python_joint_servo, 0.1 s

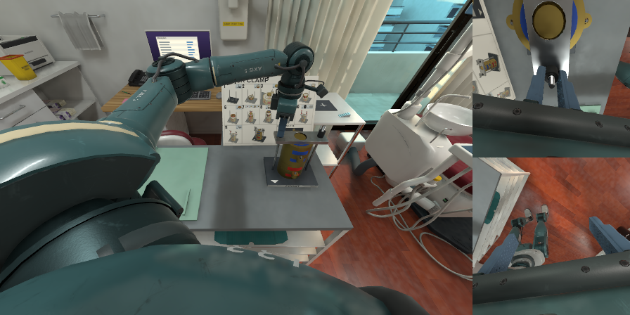R joints -14 135 42 92 -44 105 -149, 373 -303 476, 0 0 -100, 0 -100 0, 110. L joints 90 45 -83 86 -90 96 -23, 521 248 205, 0 -1 -100, -90 -44 0, 19. Torso joints 481. Base. Head 42 45. Camera 89 54 532, 53 47 -71, 67 -74 0
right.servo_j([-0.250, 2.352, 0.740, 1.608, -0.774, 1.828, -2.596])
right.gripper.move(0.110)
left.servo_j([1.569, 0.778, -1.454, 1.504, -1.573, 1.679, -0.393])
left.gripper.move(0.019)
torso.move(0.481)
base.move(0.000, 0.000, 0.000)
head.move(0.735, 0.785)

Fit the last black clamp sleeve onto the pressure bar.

left.servo_j([1.570, 0.773, -1.457, 1.500, -1.574, 1.685, -0.392])
left.gripper.move(0.030)
